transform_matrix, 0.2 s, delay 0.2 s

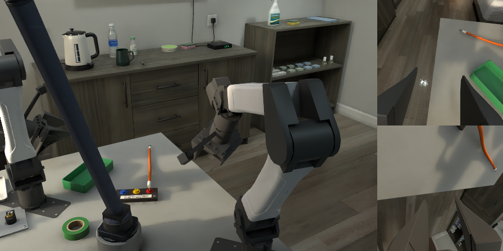R 247 -122 101, 42 31 -85, 20 88 42, 48. L 307 363 107, 65 -54 -54, -69 -72 -10, 75. Camera -524 -352 584, 86 30 -42, 33 -94 -1
right matrix: -0.883 0.205 0.421 0.247 0.352 0.883 0.310 -0.122 -0.309 0.422 -0.852 0.101; gripper: 0.048
left matrix: 0.331 -0.686 0.648 0.307 -0.436 -0.720 -0.540 0.363 0.837 -0.104 -0.537 0.107; gripper: 0.075

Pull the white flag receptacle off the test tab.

right matrix: -0.842 -0.178 0.509 0.217 -0.054 0.967 0.249 -0.049 -0.536 0.182 -0.824 0.084
